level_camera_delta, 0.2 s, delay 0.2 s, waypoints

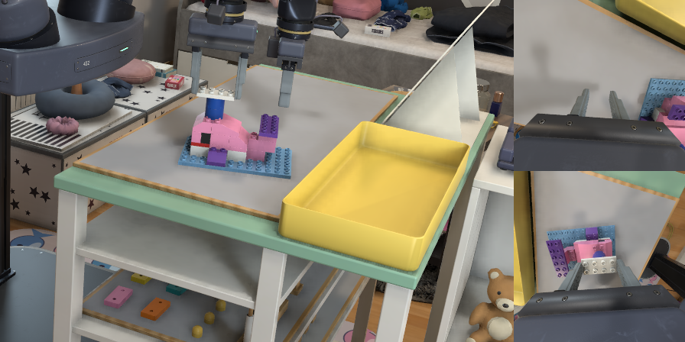R -19 415 1405, 0 100 0, -100 0 5, 63. L 111 469 1586, 0 100 0, -7 0 -100, 37. Base. Camera 545, 4 37 93, 99 -12 0

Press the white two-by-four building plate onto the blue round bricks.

R500502501500501500505 L500500500500501500500 B500500500
